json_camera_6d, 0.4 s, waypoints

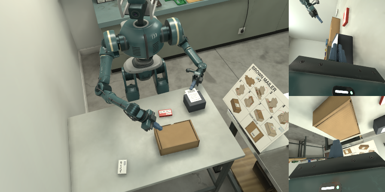R 89 184 1294, 71 53 47, 15 -76 63, 0. L 331 -51 1604, -48 77 -42, 15 54 83, 4. Base. Camera 1284, -8 -65 -76
{"right": {"position": [0.089, 0.184, 1.294], "rotation": [-0.689, 0.379, 0.618, 0.152, -0.759, 0.634], "gripper": 0.000}, "left": {"position": [0.331, -0.051, 1.604], "rotation": [-0.867, -0.332, 0.372, 0.146, 0.544, 0.826], "gripper": 0.004}, "base": [0.000, 0.000, 0.000]}

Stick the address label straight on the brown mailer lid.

{"right": {"position": [0.089, 0.184, 1.294], "rotation": [-0.689, 0.379, 0.618, 0.152, -0.758, 0.634], "gripper": 0.002}, "left": {"position": [0.331, -0.051, 1.604], "rotation": [-0.867, -0.333, 0.371, 0.145, 0.544, 0.827], "gripper": 0.000}, "base": [0.000, 0.000, 0.000]}
